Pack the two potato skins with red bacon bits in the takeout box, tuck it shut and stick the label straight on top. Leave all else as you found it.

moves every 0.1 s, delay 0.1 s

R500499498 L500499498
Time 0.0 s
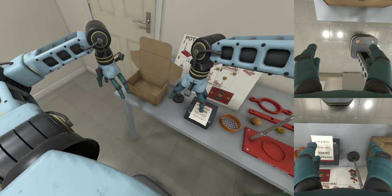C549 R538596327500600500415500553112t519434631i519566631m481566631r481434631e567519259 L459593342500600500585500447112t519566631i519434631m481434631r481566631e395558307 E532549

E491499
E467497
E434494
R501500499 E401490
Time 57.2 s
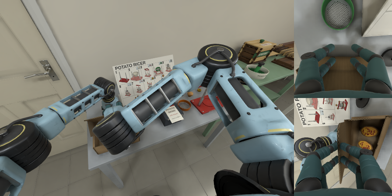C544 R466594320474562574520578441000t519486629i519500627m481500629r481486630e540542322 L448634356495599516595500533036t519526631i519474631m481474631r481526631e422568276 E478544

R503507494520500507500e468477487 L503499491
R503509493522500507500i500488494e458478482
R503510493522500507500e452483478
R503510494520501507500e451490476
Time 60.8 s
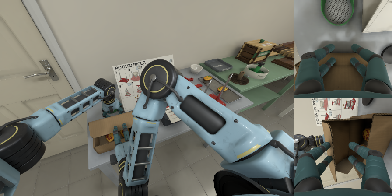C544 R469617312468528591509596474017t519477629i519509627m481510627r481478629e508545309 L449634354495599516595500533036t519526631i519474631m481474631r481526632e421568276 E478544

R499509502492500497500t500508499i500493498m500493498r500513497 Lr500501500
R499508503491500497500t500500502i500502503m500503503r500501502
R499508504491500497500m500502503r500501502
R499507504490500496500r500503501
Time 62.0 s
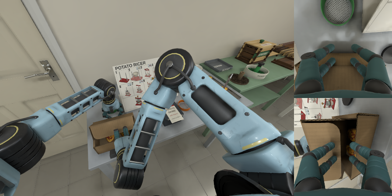C544 R468625315473554580518584449034t519474631i519524630m481524631r481476631e517542314 L449635354495599516595500533036t519526631i519474631m481474631r481526630e421568276 E478544

hold
R500501500499500500500 Lm500500501r500501501
hold
hold
Rt500501500 L501496498
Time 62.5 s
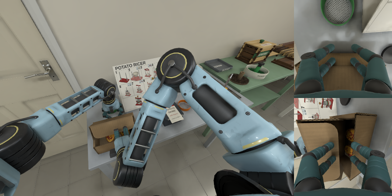C544 R468625315473555579518583448037t519473631i519525631m481525631r481474631e517542314 L449635354495599516595500533036t519526631i519474631m481474631r481526631e421568276 E478544

L501491498
L502483496
L504475492
Rt500501500 L507468482m500501499
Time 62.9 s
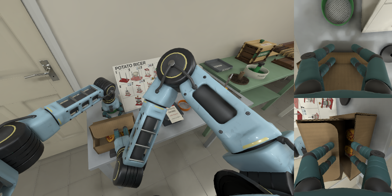C544 R468625315473555579518583448036t519473631i519525631m481525631r481474631e517542314 L449631353495599516595500533036t519526631i519474631m481474632r481527631e419566275 E478544

L509465474
L508473474m500500499r500499499
R501502499 L506486479500500500500r500499500
R502505498499500499500 L504498486
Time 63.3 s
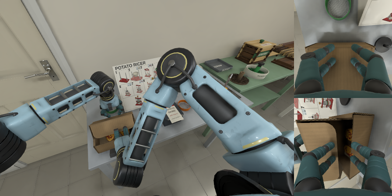C544 R468625315473555579518583448035t519474631i519525631m481525631r481474631e517542314 L452620346495598517595500533036t519526631i519474631m481474631r481526631e411562273 E478544

R502509497 L504505490
R503512496t500499500 L503508492
R503513495499500500500r500499501 L503509493r500499500
R502512495 L502509493
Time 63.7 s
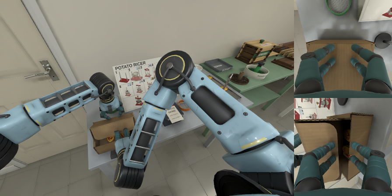C544 R469629313473556578519583447034t519475631i519525631m481525631r481475631e516545314 L453621342495598517594499533036t519526631i519474631m481474631r481526631e410562272 E478544

R502511495499500500500 L502508494m500500501
R502510495t500498500 L502508495
R502510495r500497500 L501508496
R502507495498500499500 L501508496
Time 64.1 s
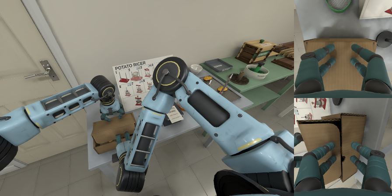C544 R470633312473557578519582446035t519475631i519525631m481525631r481476631e515548314 L453623341495598517594500533036t519526631i519474631m481474631r481526631e409563272 E478544

R502504493497500499500t500498501r500496501 L501509497
R503498491493500498500r500496501 L501510497
R505493489490500497500t500497501 L501510497
R510488493486501495500t500501500r500500499e524480509 L501510498
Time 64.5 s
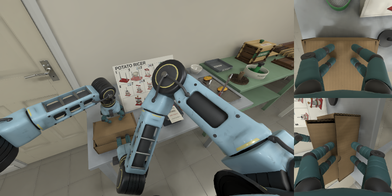C544 R471634309474562574520579442037t519473631i519525631m481526631r481473632e516548315 L454626340495599516594500533036t519526631i519474631m481474631r481526631e409564272 E478544

R516483499484501494500r500501499e537473512 L501509499m500499500
R524477510483500494500e554465513 L500509499
R531473518481500494500r500501500e571462511 L500508500
R535471523480500493500 L500508500
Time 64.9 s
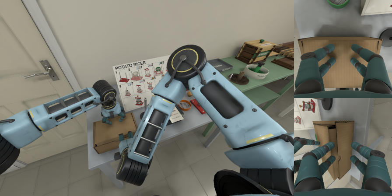C544 R479627311480578559526562426036t519474631i519526631m481526631r481473631e533536319 L454628340495599516595500533036t519526631i519474631m481474631r481526631e409565272 E478544

R536470525480500493500 L500507500r500498500
R536469525480500493500
R536470525481501494500e577493487 L498502500m500499501r500499500
R541477525485500496500e575510485 L495496499
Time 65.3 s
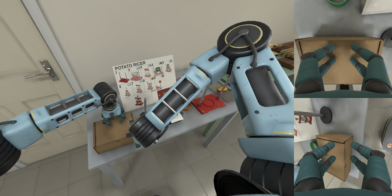C544 R491617319487592538530540414035t519474631i519526631m481526631r481474631e562528317 L454629340495599516595500533036t519526631i519474631m481474631r481526631e409566272 E478544

R547486526490500497500e574528484 L489489497
R554495526e574543479 L481481493
R560502525501500499500e573552469 L472478488m500501500r500501500
R563509524506500501500 L461481484m500501499
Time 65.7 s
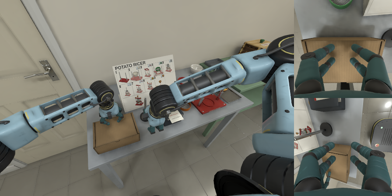C544 R506613327488595529531532410035t519474631i519526631m481526631r481474631e589541309 L449625338495598517595500533036t519526631i519474631m481473632r481525631e403563268 E478544

R563513523511500502500 L452486481
R560516522514499504500 L446490479
R557517521516499504500 L445492479
R544513516513500503500e530528443 L453494482
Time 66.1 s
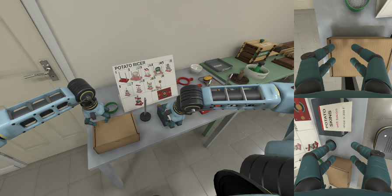C544 R528617336483590540530544415035t519474631i519526631m481526631r481474631e610558287 L433620332495598517595499533036t519526631i519474631m481474631r481526631e390561258 E478544

R530509509509500501500e515513463 L464495486
R515505504505500499500 L478498492
R506502502
L497500498
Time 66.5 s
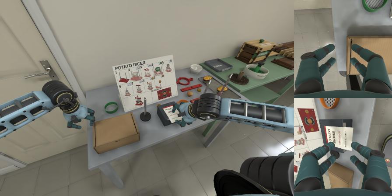C544 R538620341481585549530553420035t519474631i519526631m481526631r481474631e614561278 L421619328495598517595499533036t519526631i519474631m481474631r481526631e386561253 E478544

hold
hold
hold
hold
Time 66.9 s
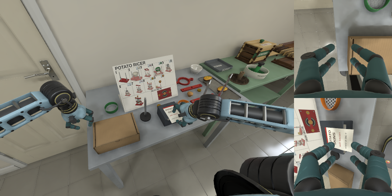C544 R538621341482585550530553421035t519474631i519526631m481526631r481474631e614561277 L421619328495599516595500533036t519526631i519474631m481474631r481526631e385561253 E478544

R499500499
R498500499
hold
R499499499
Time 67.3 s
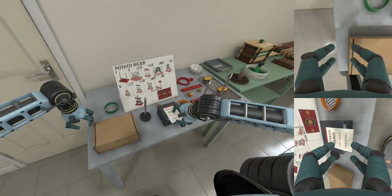C544 R537621341482585550530553421035t519474631i519526631m481526631r481474631e614561278 L421619328495599516595500533036t519526631i519474631m481474631r481526631e385561252 E478544

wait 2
R500503499t500498500i500503500m500502500r500498500
R501509500
R501518501i500502500
R501525502
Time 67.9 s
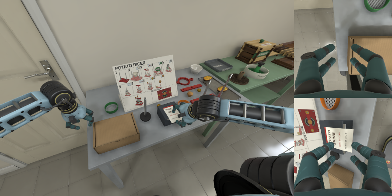C544 R538624341482585550530553421039t519472631i519528631m481527631r481472631e614561279 L421619328495599516595500533036t519526631i519474631m481474631r481526631e385561253 E478544

R501527504
R500526505
R498519508
R496512510
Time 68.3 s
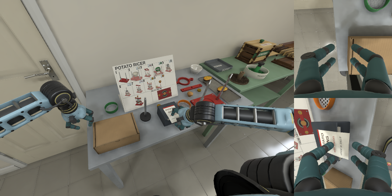C544 R538632343482585549530553421040t519472631i519528631m481527631r481472631e612560284 L421619328495599516595500533036t519526631i519474631m481474631r481526631e385561252 E478544

R495506512
R495502512
R496500510
R497499506
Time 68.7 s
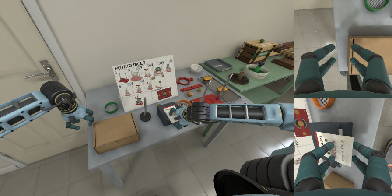C544 R536635348482585549530553420040t519472631i519528631m481527631r481472631e610559289 L421619328495599516595500533036t519526631i519474631m481474631r481526631e386561252 E478544

R498499503
hold
hold
hold
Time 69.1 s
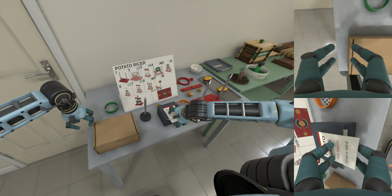C544 R536635349482585549530553421040t519472631i519528631m481527631r481472631e609559290 L421619328495599516595500533036t519526631i519474631m481474631r481526631e385561252 E478544

R500499498t500506500i500495500m500496500r500505500
hold
R501498497t500506500i500495500m500496500r500505500
R501498496t500506500i500495500m500496500r500505500
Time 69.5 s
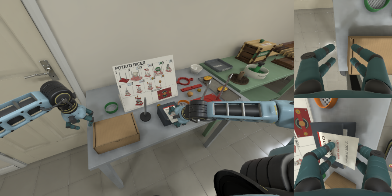C544 R536635349482585550530553421031t519477631i519524631m481524631r481476631e609559289 L421619328495599516595500533036t519526631i519474631m481474631r481526631e385561252 E478544

R501497496t500506500i500495500m500496500r500505500
R501497496t500506499i500495500m500496500r500505500
R501498496t500506499i500495500m500496500r500505500
R501498496t500505500i500495500m500496500r500505500
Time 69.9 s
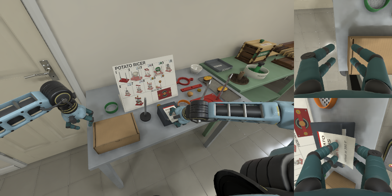C544 R536634348482585550530553421017t519485631i519518631m481520631r481482631e610559288 L421619328495599516595500533036t519526631i519474631m481474631r481526631e385561252 E478544

R501498495t500504500i500495500m500496500r500505500
R501498495t500504500i500495500m500496500r500505500
R501498495t500499500i500495500m500496500r500505500
R501498496i500495500m500496500r500505500
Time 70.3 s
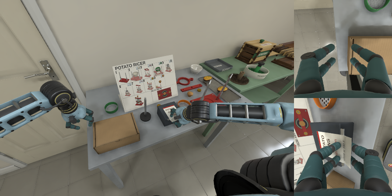C544 R537633346482585550530553421008t519489631i519513631m481516631r481487631e611559287 L421619328495599516595500533036t519526631i519474631m481474631r481526631e385561252 E478544

R501498496i500495500m500499500r500505500
R501498496i500495500m500502500r500505500
R501498496i500495500r500505500
R500498497t500502499i500498499m500498499r500503499
